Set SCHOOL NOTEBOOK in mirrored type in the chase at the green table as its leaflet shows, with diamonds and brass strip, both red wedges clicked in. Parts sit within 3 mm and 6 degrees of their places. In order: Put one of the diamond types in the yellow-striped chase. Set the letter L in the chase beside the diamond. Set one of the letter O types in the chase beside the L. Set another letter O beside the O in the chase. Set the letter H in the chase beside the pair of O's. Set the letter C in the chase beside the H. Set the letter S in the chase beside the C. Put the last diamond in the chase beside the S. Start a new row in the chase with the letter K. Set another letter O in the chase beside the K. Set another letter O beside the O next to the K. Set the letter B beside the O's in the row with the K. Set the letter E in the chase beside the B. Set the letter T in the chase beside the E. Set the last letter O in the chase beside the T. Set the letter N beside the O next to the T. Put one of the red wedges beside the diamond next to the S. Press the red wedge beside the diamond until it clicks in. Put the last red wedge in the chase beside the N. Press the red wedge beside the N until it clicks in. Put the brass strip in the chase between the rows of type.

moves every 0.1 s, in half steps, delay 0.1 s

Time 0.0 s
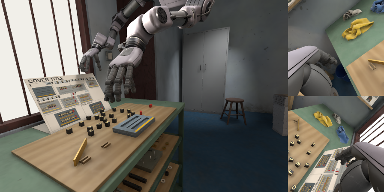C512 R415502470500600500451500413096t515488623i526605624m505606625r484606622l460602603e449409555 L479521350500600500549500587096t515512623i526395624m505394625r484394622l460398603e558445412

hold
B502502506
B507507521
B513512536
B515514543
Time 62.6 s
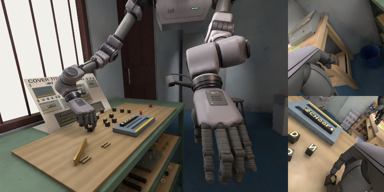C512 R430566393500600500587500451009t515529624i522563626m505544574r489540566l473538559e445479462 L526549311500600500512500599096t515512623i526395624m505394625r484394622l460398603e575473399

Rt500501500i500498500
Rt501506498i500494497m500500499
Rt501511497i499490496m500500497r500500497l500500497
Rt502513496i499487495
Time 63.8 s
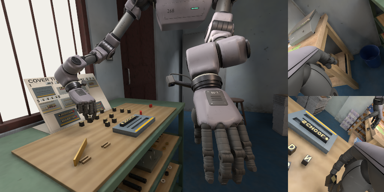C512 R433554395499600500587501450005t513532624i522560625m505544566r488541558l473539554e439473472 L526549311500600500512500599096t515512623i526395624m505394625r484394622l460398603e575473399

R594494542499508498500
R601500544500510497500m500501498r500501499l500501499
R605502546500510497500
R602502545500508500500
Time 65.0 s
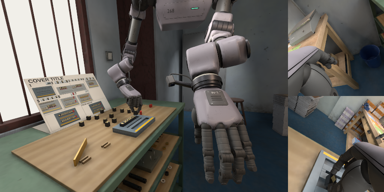C512 R482557417500600500578500438006t514532624i522560625m505545563r488543556l472541551e471480505 L526549311500600500512500599096t515512623i526395624m505394625r484394622l460398603e575473399

hold
R500500500501502502500
R500504500501508502500
R500508500500512500500
R498510501
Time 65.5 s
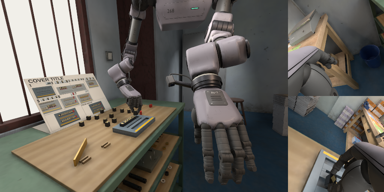C512 R482558417499600500577501436006t514532624i522560625m505545563r488543556l472541551e472481505 L526549311500600500512500599096t515512623i526395624m505394625r484394622l460398603e575473399

R498512501500504500500
R499512498
R502510499
R500510497
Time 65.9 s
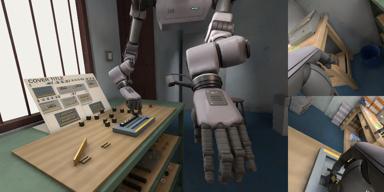C512 R482560417500600500574500433006t514532624i522560625m505545563r488543556l472541551e474481505 L526549311500600500512500599096t515512623i526395624m505394625r484394622l460398603e575473399

R499510498
R498510497
R498508497
hold
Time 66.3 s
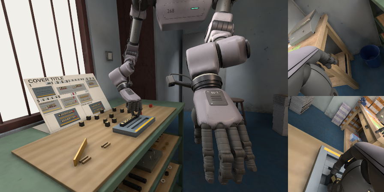C512 R482562416500600500574500433006t514532624i522560625m505545563r488543556l472541551e475482504 L526549311500600500512500599096t515512623i526395624m505394625r484394622l460398603e575473399

hold
hold
R500502500t502506498i500494498
Rt499500500i500499500
R500502500t500499500i500501500
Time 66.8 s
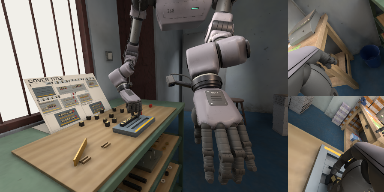C512 R482563416500600500574501433006t514531624i522561625m505545563r488543556l472541551e475482503 L526549311500600500512500599096t515512623i526395624m505394625r484394622l460398603e575473399

hold
R500500500t500499500i500501500
R500496500i500501500
R500478500t501495500i501505500m500500501
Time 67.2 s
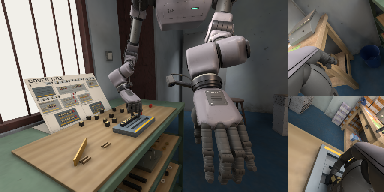C512 R482563416500600500574500433009t514529624i522562625m505545563r488543556l472541551e475483503 L526549311500600500512500599096t515512623i526395624m505394625r484394622l460398603e575473399

R500458500t501495500i501506500m500499505r500498505l500498504
R498450501m500498507r500497506l500499504
R500456500m500499507r500498508l500499504
R500474500m500500506l500499504
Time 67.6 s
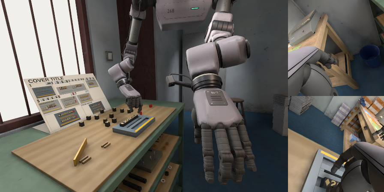C512 R482556416499600500574501433016t515525624i522568626m505544567r489541560l473539554e472480506 L526549311500600500512500599096t515512623i526395624m505394625r484394622l460398603e575473399

R502492499r500500504l500499504
Rm500500503l500499504
R500500500
B499501499
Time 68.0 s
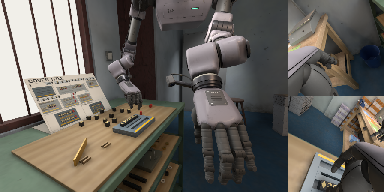C512 R482552416499600500574501433017t515524624i522568626m505543573r489540566l473538559e470479507 L526549311500600500512500599096t515512623i526395624m505394625r484394622l460398603e575473399

B492505493
B479513482
B467522472
B461527466
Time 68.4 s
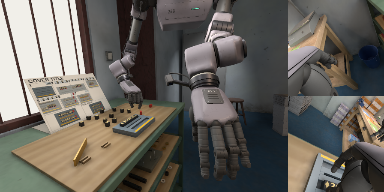C512 R483552421499600500572500431017t515524624i522569626m505543574r489540566l473538560e474479512 L525549315500600500514500599096t515512623i526395624m505394625r484394622l460398603e577473402

B462527466
B469521472
B481512483
hold
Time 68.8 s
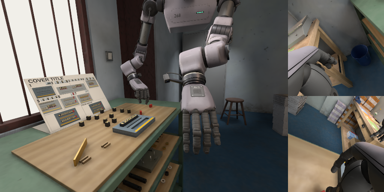C512 R493552444500600500565500424017t515524624i522568626m505543574r489540566l473538560e492478534 L525549334500600500524500597096t515512623i526395624m505394625r484394622l460398603e583473415

hold
hold
hold
hold
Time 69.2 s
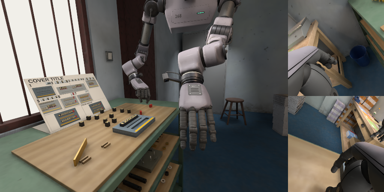C512 R493552445499600500564500423017t515524624i522568626m505543574r489540566l473538560e494479536 L524549335500600500525500597096t515512623i526395624m505394625r484394622l460398603e584473416

hold
R497500500500508500500
R492500503500520500500
R483500508500546500500
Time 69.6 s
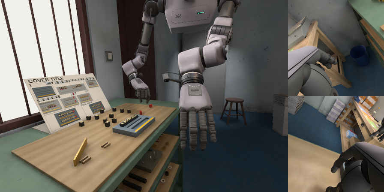C512 R493552445500600500563500422017t515524624i522568626m505543574r489540566l473538560e494478536 L524549335500600500525500597096t515512623i526395624m505394625r484394622l460398603e584473416

R476500511500570500500
R470500513500588500500
R464500515498600501500
R464500515500602503500
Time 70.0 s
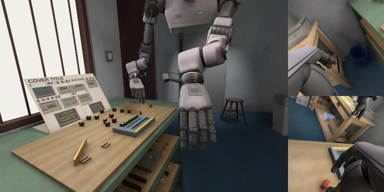C512 R488552447501600501518501402017t515524624i522569626m505543574r489540566l473538560e503476543 L524549335500600500525500597096t515512623i526395624m505394625r484394622l460398603e584473416

R465500517500604503500
R465502514500604503500
R464502515500606503500
R464504512500604503500
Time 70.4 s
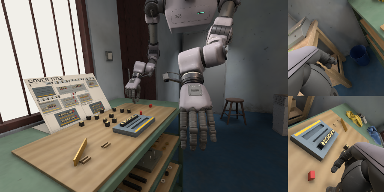C512 R480552451501600501444501417017t515524624i522569626m505543574r489540566l473538560e521477542 L524549335500600500525500597096t515512623i526395624m505394625r484394622l460398603e584473416

R464508512501602502500
R466520511501594502500
R470530510502582503500
R480532507502556503500
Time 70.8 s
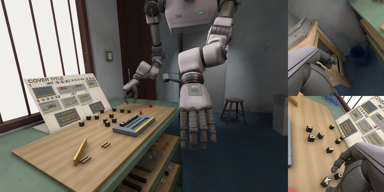C512 R472555453502600499403501477017t515524624i522569626m505543574r489540566l473538560e526484532 L524549335500600500525500597096t515512623i526395624m505394625r484394622l460398603e584473416

R491526504501528502500
R495516504501512502500
hold
hold
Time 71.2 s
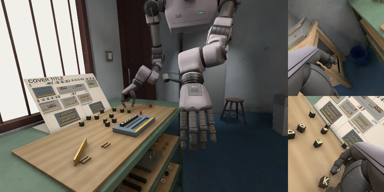C512 R469560455500600500400500505017t515524624i522569626m505543574r489540566l473538560e525487525 L524549335500600500525500597096t515512623i526395624m505394625r484394622l460398603e584473416

hold
R500512497
R501522494
R501524494
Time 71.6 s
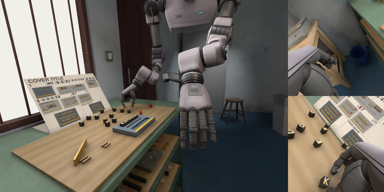C512 R469561454500600500400500505017t515524624i522569626m505543574r489540566l473538560e525488525 L524549335500600500525500597096t515512623i526395624m505394625r484394622l460398603e584473416

R499522498t500502500i500498500
R498516501t500505500i499495500
R500510500t500505500
Rt500505500i499495500
